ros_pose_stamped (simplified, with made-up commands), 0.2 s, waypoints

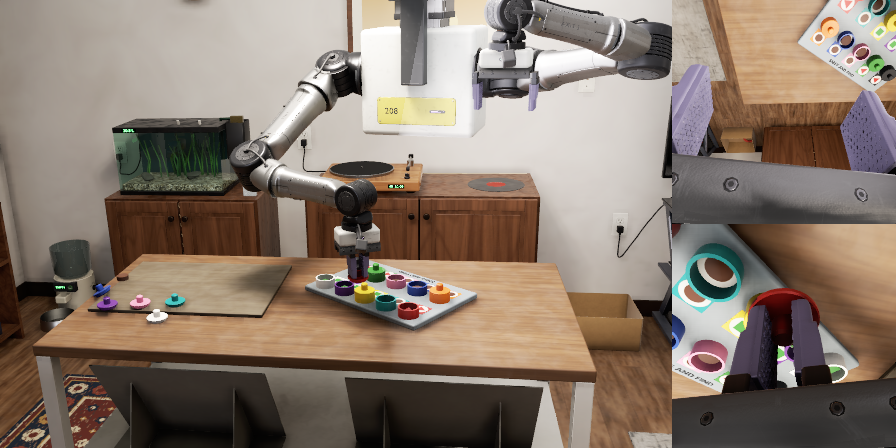R 448 -37 115, 0 0 -100, 59 -81 0, 15. L 448 280 502, 0 0 -100, 0 -100 0, 94. Base. Camera 1875 496 705, -88 -36 -30, -37 93 -3
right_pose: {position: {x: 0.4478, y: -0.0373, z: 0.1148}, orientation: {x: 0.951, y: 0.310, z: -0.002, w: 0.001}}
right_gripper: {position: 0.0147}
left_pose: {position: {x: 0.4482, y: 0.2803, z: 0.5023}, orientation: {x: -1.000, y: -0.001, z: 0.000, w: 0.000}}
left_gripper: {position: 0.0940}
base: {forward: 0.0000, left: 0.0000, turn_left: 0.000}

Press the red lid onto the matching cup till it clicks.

right_pose: {position: {x: 0.4464, y: 0.0193, z: 0.1118}, orientation: {x: 0.951, y: 0.310, z: 0.000, w: 0.000}}
right_gripper: {position: 0.0082}
